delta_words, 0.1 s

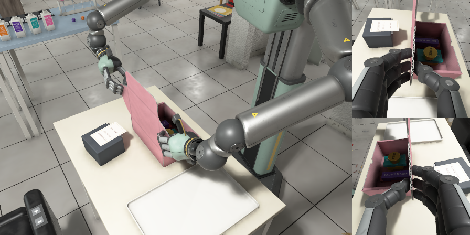R -212 615 881, 49 50 -71, -83 0 -56, 0, tips 0 -7 144, 23 8 146, 0 8 146, -23 7 146. L -27 617 603, -48 51 72, 83 0 55, 0, tips 0 9 144, 23 -6 146, 0 -6 146, -23 -5 146. Base. Camera 805, 0 66 75, 100 0 0

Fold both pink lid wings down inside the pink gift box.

R away 1 open 1t500522487i500488494m500488494r500488494 L right 1 up 1 near 1 open 1t500477487i500510495m500512494r500512494 B500500500
